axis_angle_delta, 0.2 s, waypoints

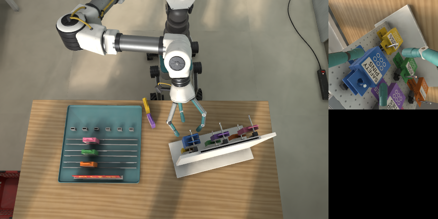R 692 -64 251, 54 9 -83, -54 80 -27, 73, tips 0 -43 199, 37 21 199, -37 22 199. Base. Camera 890 -165 1139, -30 3 -95, 10 100 0

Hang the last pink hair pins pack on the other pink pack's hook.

position: -2.8 -5.3 -1.8; rotation: -0.49 -0.34 -0.80 2.0; gripper: 7.4; thumb: 0.0 0.0 0.0; index: -0.1 0.0 -0.1; middle: 0.0 0.0 0.0
base: 0.0 0.0 0.0
